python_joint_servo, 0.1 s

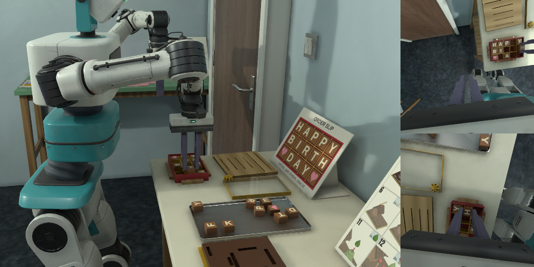R joints 104 14 -113 108 -82 67 -9, 367 -22 50, -1 0 -100, -99 -15 1, 26. L joints 146 70 -118 141 -60 93 76, 260 260 218, 0 0 -100, 16 -99 0, 14. Torso joints 381. Base. Camera 335 -1200 562, 5 94 -33, 100 -5 2
right.servo_j([1.817, 0.251, -1.977, 1.893, -1.434, 1.175, -0.161])
right.gripper.move(0.026)
left.servo_j([2.547, 1.229, -2.057, 2.457, -1.040, 1.627, 1.325])
left.gripper.move(0.014)
torso.move(0.381)
base.move(0.000, 0.000, 0.000)

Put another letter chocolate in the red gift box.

right.servo_j([1.798, 0.242, -1.991, 1.887, -1.456, 1.160, -0.154])
right.gripper.move(0.023)
